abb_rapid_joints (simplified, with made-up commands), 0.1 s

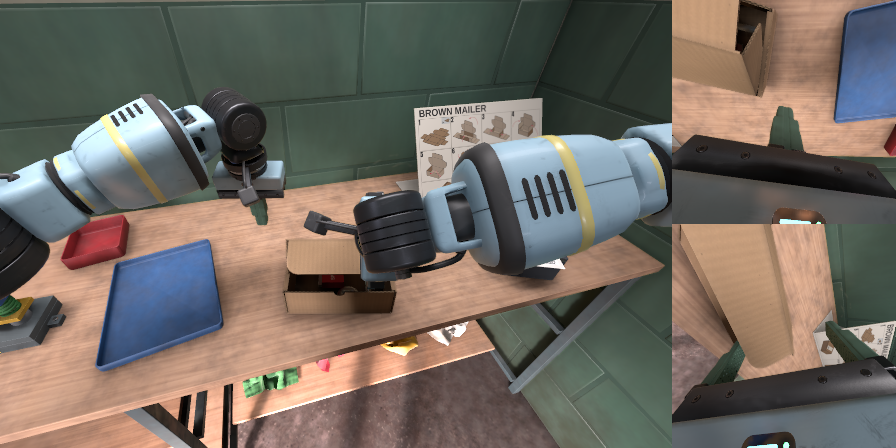R joints 128 22 -109 117 -125 78 12, 527 -57 188, 69 0 -72, 72 1 69, 110. L joints 109 24 -79 75 79 -94 51, 610 147 175, 15 0 -99, -2 100 0, 0. Torso joints 453. Base. Head 0 40. Camera 171 0 528, 77 0 -64, 0 -100 0
T_ROB_R: MoveAbsJ [128.2,22.2,-108.5,116.7,-125.5,77.9,11.9], v10, fine, tool0;
T_ROB_R: g_MoveTo 110.0;
T_ROB_L: MoveAbsJ [108.8,24.3,-79.1,75.4,78.9,-94.0,50.9], v10, fine, tool0;
T_ROB_L: g_MoveTo 0.0;
Set_torso [453.0];
Set_base [0.0,0.0,0.0];
Set_head [0.1,40.0];

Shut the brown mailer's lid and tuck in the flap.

T_ROB_R: MoveAbsJ [130.7,23.0,-105.1,114.9,-116.4,78.2,6.5], v150, fine, tool0;
T_ROB_R: g_MoveTo 104.0;
T_ROB_L: MoveAbsJ [108.7,24.3,-79.2,75.5,78.9,-94.0,51.0], v30, fine, tool0;
Set_base [-0.1,0.0,0.0];
Set_head [0.2,40.0];
